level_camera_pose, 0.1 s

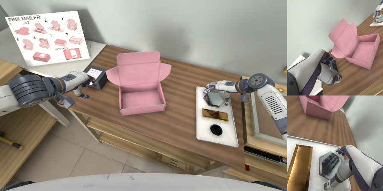R 401 627 433, -2 100 1, -73 -2 68, 96, tips 15 -18 120, 21 109 123, 4 109 124, -13 110 120, -28 107 100. L -224 455 352, 12 97 23, -44 26 -86, 28, tips 15 -17 124, 15 -76 126, 6 -44 75, -10 -41 65, -22 -39 60. Base. Head 0 55. Camera 657, 0 81 58, 100 0 0
R600657358498600501427498568096t500500500i500500500m500500500r500500500l500500500 L444614338512597523456526414028t500500500i500500500m500500500r500500500l500500500 B500500500 E500500

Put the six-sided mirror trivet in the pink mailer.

R600659358499600501427498568096t500507502i500495502m500497500 Lt500501500i500501500m499500501
